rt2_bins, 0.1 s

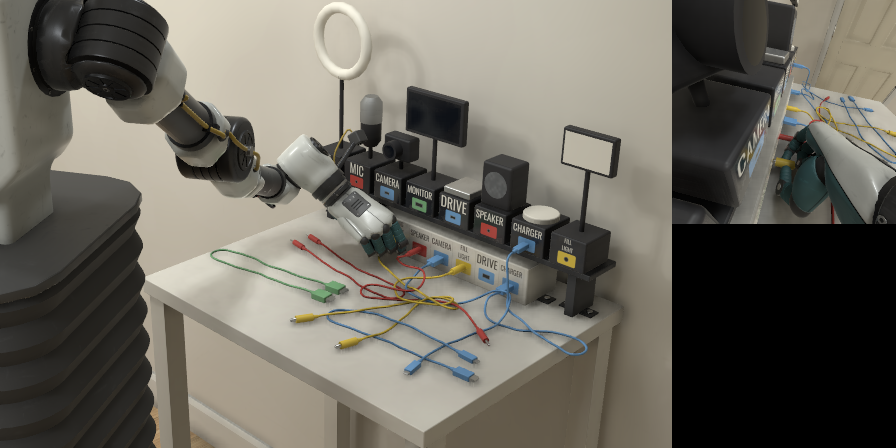R 556 -405 11, 32 -34 -88, -61 -79 8, 0, tips 15 37 104, 18 55 109, 7 45 63, -10 43 56, -22 42 51. Base. Camera -1089 -733 809, 88 23 -41, 26 -97 1

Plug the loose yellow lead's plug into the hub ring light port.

0 128 128 128 128 128 128 255 128 128 128 128 128 128 128 128 128 128 128 128 128 128 128 128 128 128
